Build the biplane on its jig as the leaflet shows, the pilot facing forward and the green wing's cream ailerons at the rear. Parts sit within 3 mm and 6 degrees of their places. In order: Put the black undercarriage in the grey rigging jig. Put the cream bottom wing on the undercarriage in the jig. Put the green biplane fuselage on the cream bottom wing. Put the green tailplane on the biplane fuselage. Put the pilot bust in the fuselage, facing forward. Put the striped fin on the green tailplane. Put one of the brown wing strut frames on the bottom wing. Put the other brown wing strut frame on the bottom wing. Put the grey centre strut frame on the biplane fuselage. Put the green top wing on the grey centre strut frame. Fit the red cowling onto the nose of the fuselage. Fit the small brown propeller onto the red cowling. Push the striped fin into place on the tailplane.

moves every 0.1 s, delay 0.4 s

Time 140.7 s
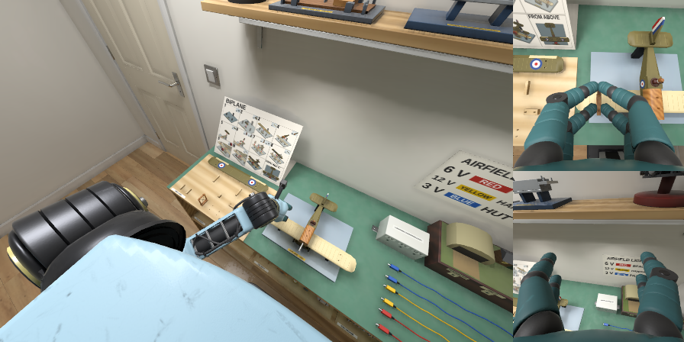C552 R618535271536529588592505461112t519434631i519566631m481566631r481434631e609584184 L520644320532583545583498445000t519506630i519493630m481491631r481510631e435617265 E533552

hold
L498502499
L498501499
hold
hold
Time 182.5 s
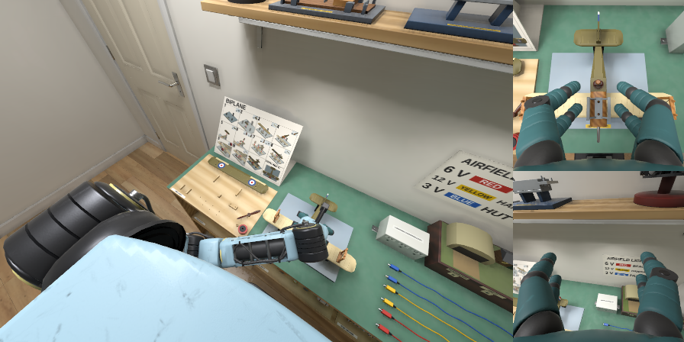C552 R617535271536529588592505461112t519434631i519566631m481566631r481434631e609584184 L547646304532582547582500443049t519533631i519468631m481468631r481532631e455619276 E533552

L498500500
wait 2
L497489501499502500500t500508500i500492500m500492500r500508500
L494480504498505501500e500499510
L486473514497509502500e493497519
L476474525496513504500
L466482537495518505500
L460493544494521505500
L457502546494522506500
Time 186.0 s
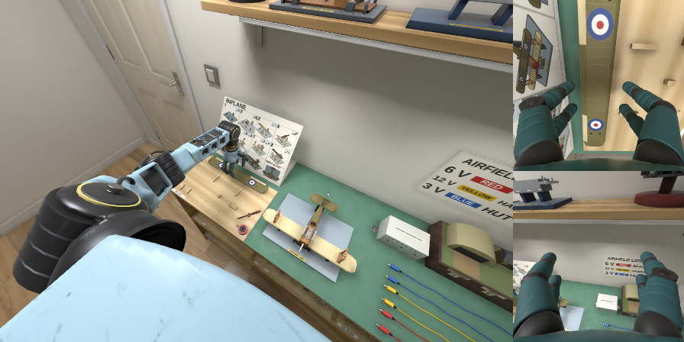C552 R617535270536529588592505461112t519434631i519566631m481566631r481434631e610584184 L475668383500600498445499416064t519540631i519460631m481460631r481540631e439593319 E533552

hold
hold
hold
hold
hold
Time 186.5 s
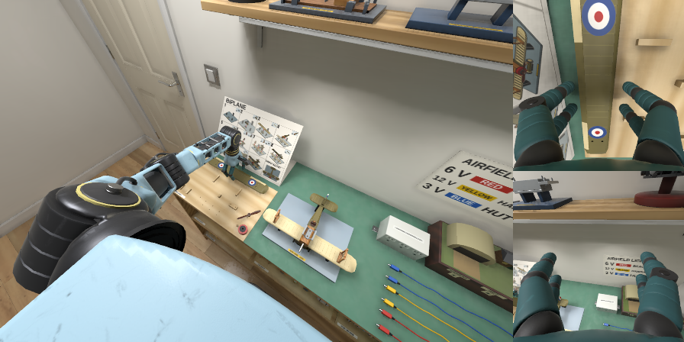C552 R617535270536529588592505461112t519434631i519566631m481566631r481434631e610584184 L475672383500600499444499417064t519540631i519460631m481460631r481540631e441594319 E533552

hold
L500499499
hold
L500499498
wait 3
L500505499
L500511499500500499500
L501513498
L500512498
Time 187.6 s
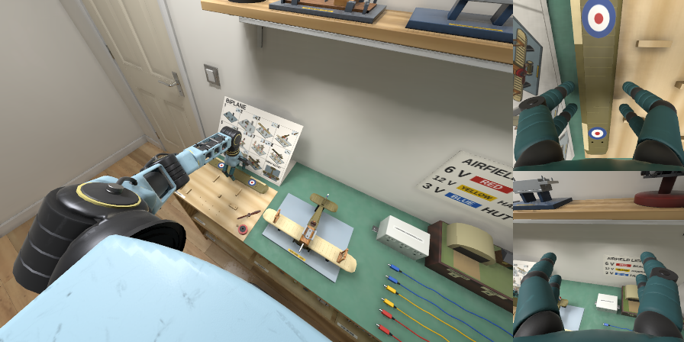C552 R617535270536529588592505461112t519434631i519566631m481566631r481434631e610584184 L475672383500600500444499417064t519540631i519460631m481460631r481540631e441594319 E533552

hold
L500503499
hold
hold
hold
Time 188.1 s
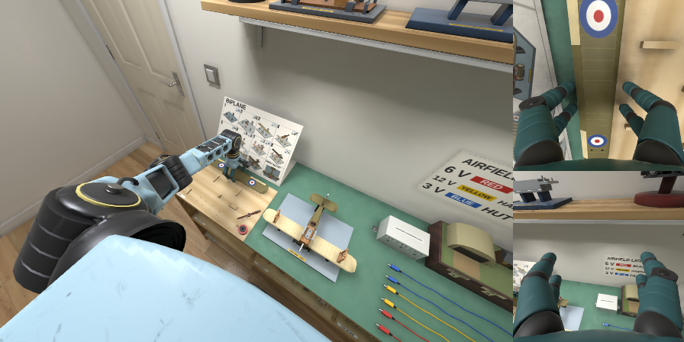C552 R617535270536529588592505461112t519434631i519566631m481566631r481434631e610584184 L475676383500600499444500417064t519540631i519460631m481460631r481540631e443595318 E533552

Lt500495500i500505500m500505500r500495500
hold
Lt500495500i500505500m500505500r500495500
Lt500495500i500505500m500505500r500495500
Lt500495500i500505500m500505500r500495500
Lt500499500i500501500m500501500r500499500
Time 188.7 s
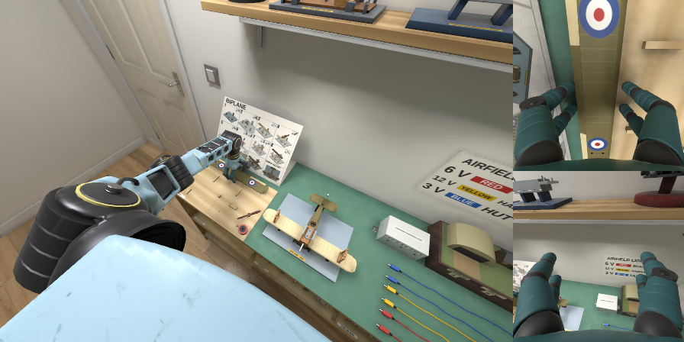C552 R617535270536529588592505461112t519434631i519566631m481566631r481434631e610584184 L475677383500600500444500417058t519537631i519463631m481463631r481538631e444595319 E533552

Lt500496500i500506500m500506500r500494500
Lt500493499i500511499m500511499r500489499
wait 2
L499498500
L499496500
L499494500
L499492499
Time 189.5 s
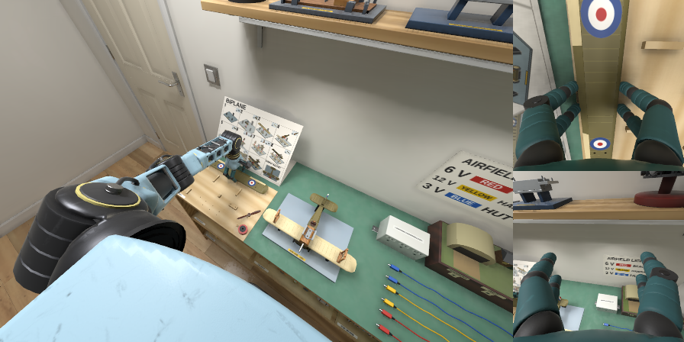C552 R617535270536529588592505461112t519434631i519566631m481566631r481434631e610584184 L475677383500600499444500417052t519534631i519466631m481466631r481535631e444595319 E533552

L499492498
L500492499
hold
L500497499
hold
hold
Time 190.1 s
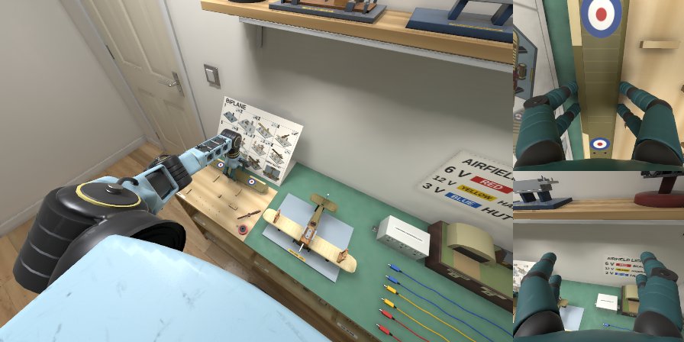C552 R617535270536529588592505461112t519434631i519566631m481566631r481434631e610584184 L475674383500600500444500417052t519534631i519466631m481466631r481535631e442594318 E533552

L499499499
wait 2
L501490496
L505480493
L513472484
L521469474
L531470462e484500494
